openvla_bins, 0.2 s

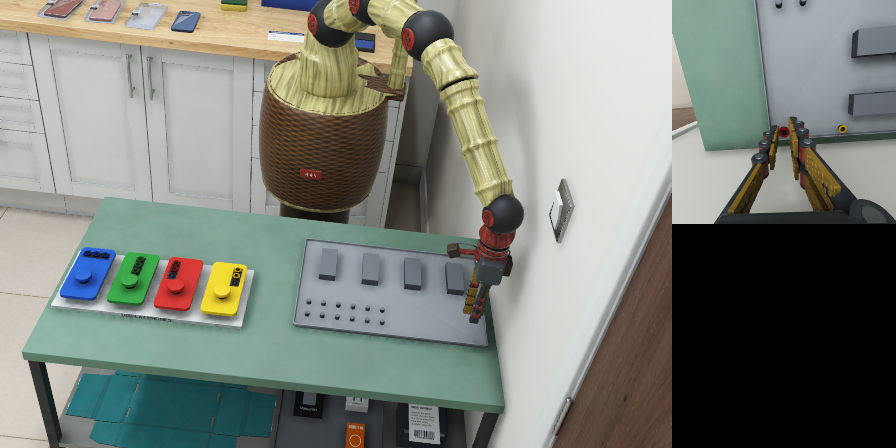R 313 198 1636, -9 79 61, 10 -60 79, 15. Base. Camera 1220, 9 -78 -62

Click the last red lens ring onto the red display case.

96 112 121 127 145 141 0 128 128 128
